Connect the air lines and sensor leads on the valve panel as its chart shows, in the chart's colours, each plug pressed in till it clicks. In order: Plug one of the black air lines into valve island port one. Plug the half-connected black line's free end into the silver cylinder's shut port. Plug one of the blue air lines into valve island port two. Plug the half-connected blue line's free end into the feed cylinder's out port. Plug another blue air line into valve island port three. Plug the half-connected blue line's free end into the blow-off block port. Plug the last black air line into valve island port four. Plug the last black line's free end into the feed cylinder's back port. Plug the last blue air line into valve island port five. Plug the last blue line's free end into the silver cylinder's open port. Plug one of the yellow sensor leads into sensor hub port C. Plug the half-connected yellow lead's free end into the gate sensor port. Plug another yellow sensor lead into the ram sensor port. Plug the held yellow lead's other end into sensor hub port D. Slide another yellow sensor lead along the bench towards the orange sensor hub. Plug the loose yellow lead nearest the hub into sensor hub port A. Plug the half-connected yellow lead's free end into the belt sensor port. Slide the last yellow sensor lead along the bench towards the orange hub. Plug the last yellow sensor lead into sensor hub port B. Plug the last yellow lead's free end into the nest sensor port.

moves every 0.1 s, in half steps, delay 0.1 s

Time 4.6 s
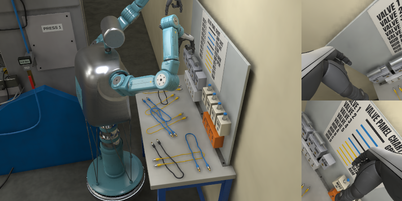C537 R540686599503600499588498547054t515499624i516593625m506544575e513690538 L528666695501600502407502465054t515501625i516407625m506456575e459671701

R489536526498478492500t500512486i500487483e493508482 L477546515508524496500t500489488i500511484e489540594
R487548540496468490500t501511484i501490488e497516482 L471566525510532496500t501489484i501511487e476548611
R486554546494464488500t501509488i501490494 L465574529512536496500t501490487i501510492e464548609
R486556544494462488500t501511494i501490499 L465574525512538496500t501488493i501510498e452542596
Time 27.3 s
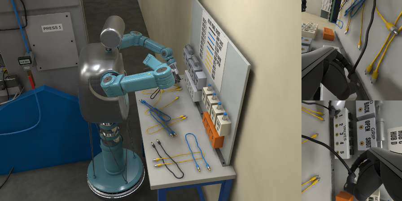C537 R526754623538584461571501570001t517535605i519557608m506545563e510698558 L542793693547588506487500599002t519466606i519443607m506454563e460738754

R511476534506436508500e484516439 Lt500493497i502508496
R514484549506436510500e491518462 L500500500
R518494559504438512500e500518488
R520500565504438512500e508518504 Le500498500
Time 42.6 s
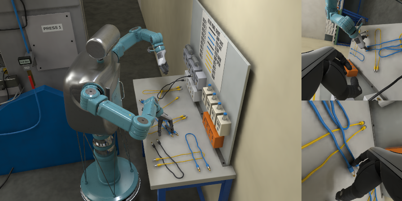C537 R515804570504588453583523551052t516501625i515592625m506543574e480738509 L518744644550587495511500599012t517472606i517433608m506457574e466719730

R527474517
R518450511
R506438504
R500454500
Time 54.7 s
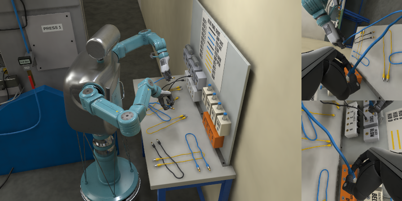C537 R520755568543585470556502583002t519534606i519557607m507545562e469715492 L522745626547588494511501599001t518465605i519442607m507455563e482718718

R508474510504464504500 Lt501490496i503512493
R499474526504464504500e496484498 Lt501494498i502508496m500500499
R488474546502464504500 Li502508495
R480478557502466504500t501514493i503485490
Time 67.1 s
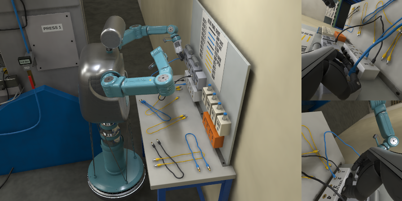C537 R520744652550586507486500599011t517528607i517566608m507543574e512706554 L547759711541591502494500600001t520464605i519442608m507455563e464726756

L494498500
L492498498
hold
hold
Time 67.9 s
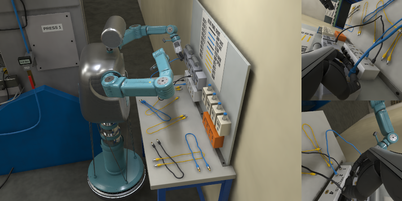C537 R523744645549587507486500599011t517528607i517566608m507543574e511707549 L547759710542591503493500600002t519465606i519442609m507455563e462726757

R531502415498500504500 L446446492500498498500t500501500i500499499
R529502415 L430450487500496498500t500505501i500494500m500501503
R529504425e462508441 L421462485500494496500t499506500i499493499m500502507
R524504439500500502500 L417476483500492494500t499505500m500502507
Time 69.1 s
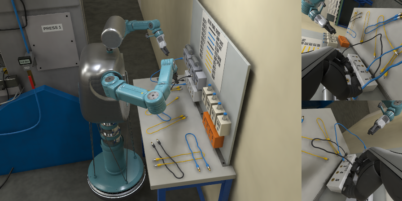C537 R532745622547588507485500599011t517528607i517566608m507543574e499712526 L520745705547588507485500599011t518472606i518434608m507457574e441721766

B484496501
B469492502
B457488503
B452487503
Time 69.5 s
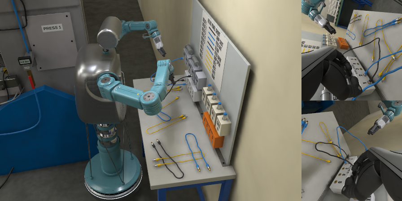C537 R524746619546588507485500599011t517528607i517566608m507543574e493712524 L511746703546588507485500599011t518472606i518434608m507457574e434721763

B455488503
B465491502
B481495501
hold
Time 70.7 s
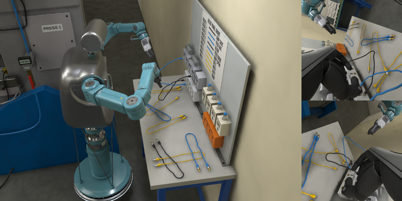C537 R507745612547588508484500599011t517528607i517566608m507543574e475712516 L494745696546588508483500599012t518472606i517434608m507457574e414721755

R551498414500500498500 L529506411500446502500t497512505i498485506
R558498406 L536508403500438502500t497515513i498483514
R560498404500500498500 L538506399498434500500t499516516i500487515
R560498402 L538506399498432498500t501512511
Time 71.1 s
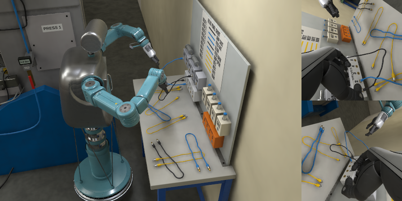C537 R517745594547588508484500599011t517528607i517566608m507543574e467715508 L500747678538589525446499584038t515488616i515413619m507457574e430719749

R560498402500500498500e471506475 L534508399498432498500t503506505i501497503
R558498404e475502481 L530512405498432500500t502502502i500498501e617476370
R551498412500500496500 L517522415498434504500t500502501e595484367
R543498428 L503534428500434504500e573492375
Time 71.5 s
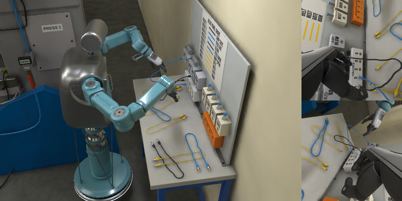C537 R529744574548587509484499599011t517528607i517566608m507543574e461717502 L506749659522590539413500550050t517497624i515408625m507457574e457715727

R526500457 L478554443498434508500t498501500e550488392
L460568456498436510500e533480407
L443578474498438510500e521478427
L433582483496440512500e514488438
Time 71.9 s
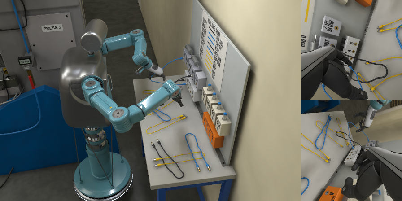C537 R534744566549587509484500599011t517528607i517566608m507543574e460718501 L499761648497591542400494505051t515499625i515407625m507457574e468713704

L428584487496442512500e512496446
L428588489496442512500e510500446
L428586491496442512500e508504452
R500498500 L428582491494442512500e505524462
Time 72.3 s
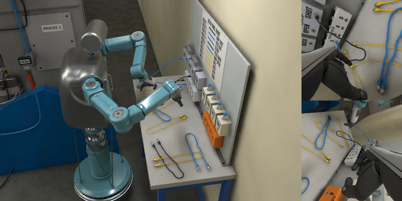C537 R534744566549587508484500599011t517528607i517566608m507543574e460718501 L484779645473590534408486465051t515499625i515407625m507457574e471711692

L434578492496446512500
L446566492496456510500
L466540497498474506500
L488516500
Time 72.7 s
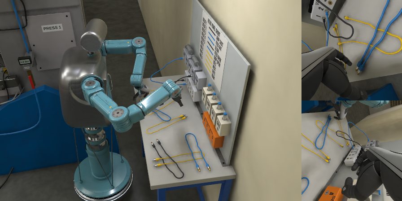C537 R534744566549587508484500599011t517528607i517566608m507543574e460717501 L470794643457589519426478436051t515499625i515407625m507457574e472719686

L498520500
L500536500
L500544500
L504542502
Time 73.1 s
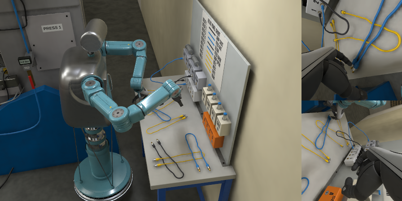C537 R534744566549587508484500599011t517528607i517566608m507543574e460717501 L469800643457588518428478435051t515499625i515407625m507457574e472723685

L516528513
L529512525
L533492529
L527474525
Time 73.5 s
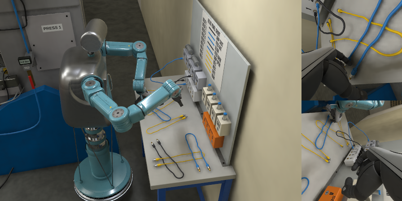C537 R534744566549587508484500599011t517528607i517566608m507543574e460717501 L473804646457588518428478435051t515499625i515408625m507457574e472727687

L515450515
L506438504e500456512
L502454500
L500482500
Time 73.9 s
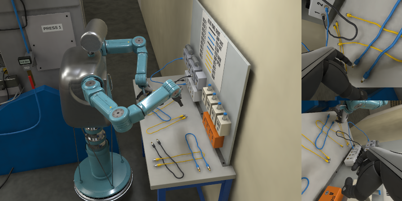C537 R534744567549587508484500599011t517528607i517566608m507543574e460718501 L476794649457589518427478435051t515499625i515408625m507457574e472720691

hold
hold
L498510502510500500500t500499500i500503500
L494522502520502499500t501496497i500508491
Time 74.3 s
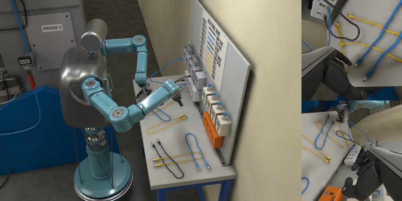C537 R534744567549587508484500599011t517528607i517566608m507543574e460718501 L476794649457588518428478435051t515498625i515408625m507457574e472719691

L492530504528502497500t501492492i501513483e504534452
L492534506532502497500t501488483i501511484e502550452
L492532506530502497500t500490485i501509491e498556456
L494526504526502497500t500490490i501510498e497540462
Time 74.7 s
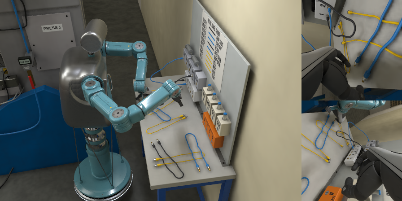C537 R534744566549587508484500599011t517528607i517566608m507543574e460718501 L475800651458583536427493432032t517487612i516423608m507457574e472725683

L496514502516502499500t500490497i500505500e497522476
Lt501489499i500505500
Lt500498500i500502500
Lt500498498i501507497m500500498
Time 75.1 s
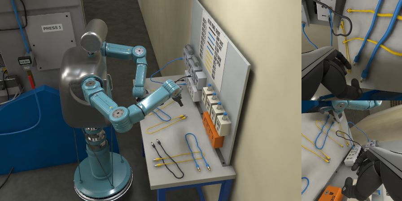C537 R534744566549587508484500599011t517528607i517566608m507543574e460718501 L474802651460580545426500433016t517475607i517431608m507457574e472731678

Lt500502500i500502500m500500501
Lt501498500i500501501m500500501
Lt500498500i500502500m500500501
L498504500t501491497i502509496m500500497
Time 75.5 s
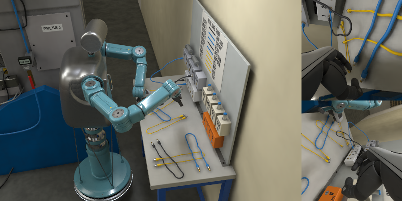C537 R534744566549587508484500599011t517528607i517566608m507543574e460718501 L474802651460580545426500433014t517474606i517434608m507457574e472731678

L496520498t500499500i500501500m500499500
L492538496t500501501i499496502e494534494
L494544496e492542496
L496538500m500500501e492538498
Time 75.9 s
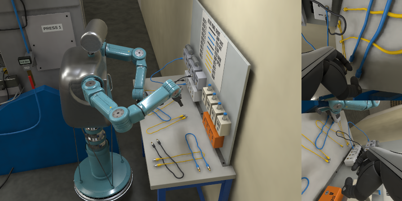C537 R534744566549587508484500599011t517528607i517566608m507543574e460718501 L473807651459580545426500433011t517472606i518435607m507456574e471734677

L500522500
hold
hold
Lt500498500i500502500
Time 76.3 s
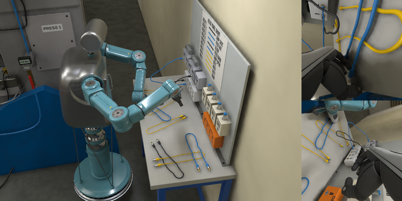C537 R534744567549587508484500599011t517528607i517566608m507543574e460718501 L473811651460580545426500433012t517472606i517434607m507456574e470739676

Lt501495500i501505500
hold
Li501504500
Li500504500
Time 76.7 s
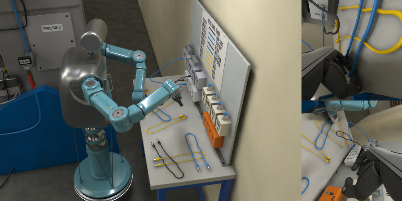C537 R534744566549587508484500599011t517528607i517566608m507543574e460718501 L473811651460580545426500433006t517468606i518438607m507456574e470739676

Lt500499501i500504501
Lt500498501i500504501
Lt500499499i500502499
Lt502492495i502508495m500500497
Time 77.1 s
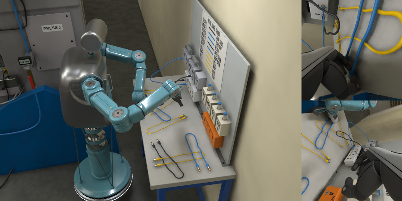C537 R534744566549587508484500599011t517528607i517566608m507543574e460718501 L473810651460580545426500433003t517467607i518441608m507456574e470739676

Lt502486491i503513491
L498500500t502484491i503515491m500500497
L500478498t502484492i503516491m500500497e506478498
L504456494m500500497e508458496
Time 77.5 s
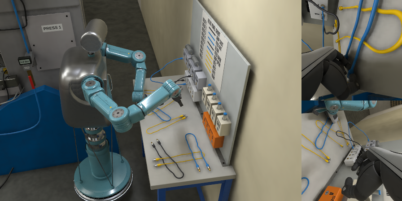C537 R534744566549587508484500599011t517528607i517566608m507543574e460718501 L473810651460580545426500433000t518464604i519442606m507456571e470739677

L508442492t501489495i502512494m500500497e508446494
L506444494t501493497i501509496m500500497e506448494
L504464496t501495499i501507497m500500497
L502486498t501495498m500500497
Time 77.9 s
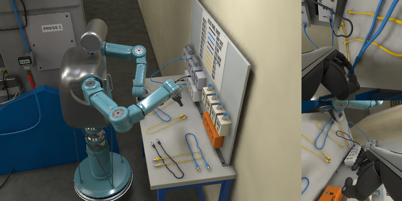C537 R534744566549587508484500599011t517528607i517566608m507543574e460718501 L474800650460580545426500433001t517465605i519442607m507456567e472729676

Li501507496m500500497
hold
Lt501494497m500499498
hold
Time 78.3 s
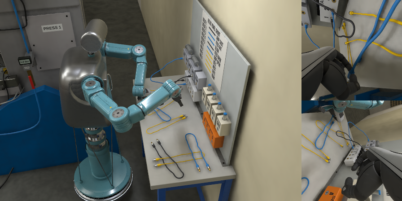C537 R534744566549587508484500599011t517528607i517566608m507543574e460718501 L474799649460580545426500433001t518465605i518442607m507456564e472728676

R490500500 L500482500500504500500
R470502499500500502500 L500448500500516500500e502452502
R446504496 L500414500498526500500e502422510
R430504495498500504500 L500394498498534500500e496402512
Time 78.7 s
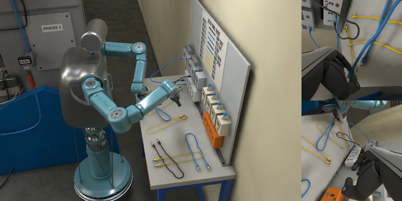C537 R530744566549587508484500599011t517528607i517566608m507543574e458718500 L475792650463580547421500439002t518465605i518442607m507455563e472724676

R428504495498500504500 L500386498498536498500t501493497i502508495e489400518
R438504498500500504500 L500384500498538498500t501491496i502510494e483402523
R456504498500500504500 L500384500498538500500t501489495i502511493e477410529
R480502499 L502384500498538500500t501487494i502513492e465398531
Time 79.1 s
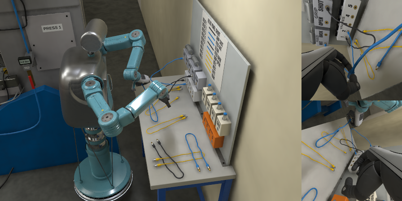C537 R516745566547588507484500599011t517528607i517566608m507543574e449718494 L475768649478582554408500462002t518465605i518442607m507455563e470703680

L504386498498542500500t502486493i503514491e447382530
L508384496498550500500t502485492i502516490e429374537
L510392490496558502500e428398551
L516404489496562504500t503484492i502517489e444442566
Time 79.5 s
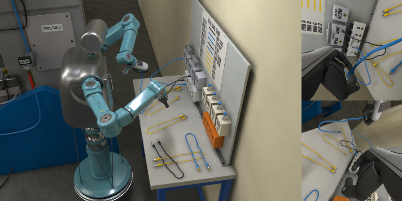C537 R515746565546588507484500599011t517528607i517566608m507543574e447718494 L477744649497583556400500494001t517464605i520443607m507455563e460680687

L523418487496564504500e463478577
L527430487496564504500e475500579
L527432487496566502500e481514579
L527434487496566502500e489528576
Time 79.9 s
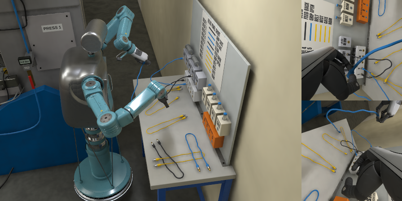C537 R515746566546588507484500599011t517528607i517566608m507543574e447718494 L482728646519584550408498539000t517464605i519443607m507455563e451672702

L526436489496566504500
L528436489496566504500
L529434487496566504500
L529432487496564504500
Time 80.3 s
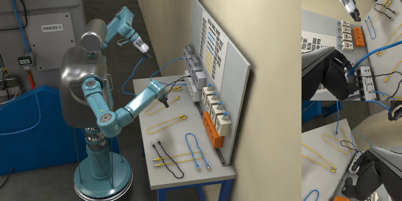C537 R515746566546588507484500599011t517528607i517566608m507543574e447718494 L489714642538586533437498577000t517464605i519443607m507455563e449679716

L532424487496562502500
L541412483496558502500
L545402480496546502500
L545396478498530502500
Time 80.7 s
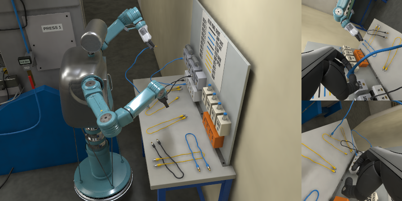C537 R515746566546588507484500599011t517528607i517566608m507543574e447718494 L496697638545588512474500597000t517464605i519443607m507455563e451684719

L539396473500514500500e507456428
L531398463e495442414
L510412446500500498500e487440409
L483436423e483450415
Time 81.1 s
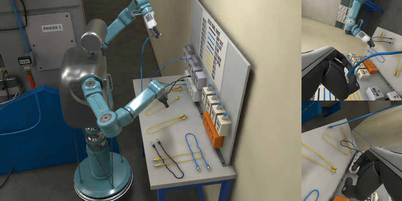C537 R515746566546588507484500599011t517528607i517566608m507543574e447718494 L503676632546589507484500599000t517464605i519443607m507455563e453676704

L457464410e483462429
L441488406e484472443
L437502412e484478453
L443506422
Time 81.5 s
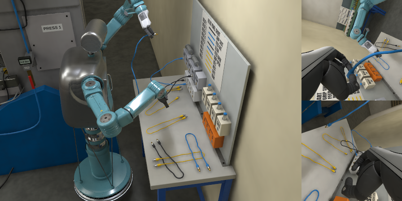C537 R515746565546588507484500599011t517528607i517566608m507543574e447718494 L494670613546588508484500599000t517464605i519443607m507455563e450668688

L458506444t503488495i502514491
L479502473t503491497i501511494m500500499
Lt504489496i502512493
Lt503487494i503514491
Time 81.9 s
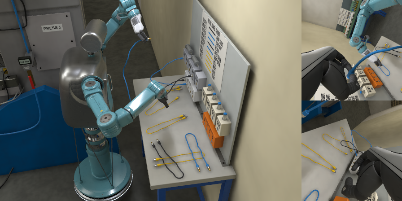C537 R515746565546588507484500599011t517528607i517566608m507543574e447718494 L487670604546588508484500599001t518465606i518443607m507455562e447665682

Lt502484492i503515490
Lt502483491i504516489m500500501 B501500500
B508500500
B520500499
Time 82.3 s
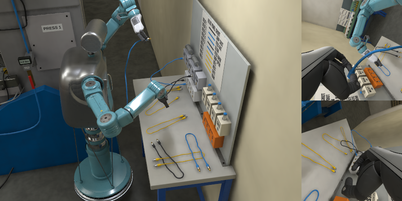C537 R515745566546588507484500599011t517528607i517566608m507543574e447718494 L487670604546588507484500599001t519465606i518443607m507455562e447665682

B531501499
B532501499
Lt501486493i503514491 B522500500
L492498498t501490496i502511494m500499498
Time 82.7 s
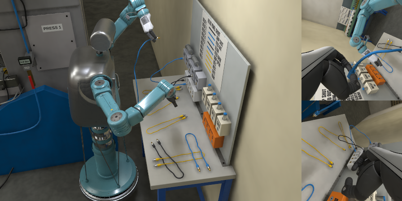C537 R528746568546589507484500599011t517528607i517566608m507543574e458718496 L501671606546588507484500599001t519465606i518443607m507455563e459665684

Lt501493497i502508495m500499499
hold
Lm500501501
hold
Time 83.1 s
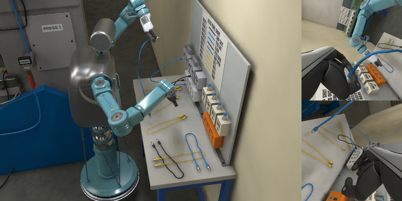C537 R527745567547588507484500599011t517528607i517566608m507543574e460718496 L499670606547588507484500599002t519466607i519443607m507454562e460665684

R500500500
hold
hold
hold
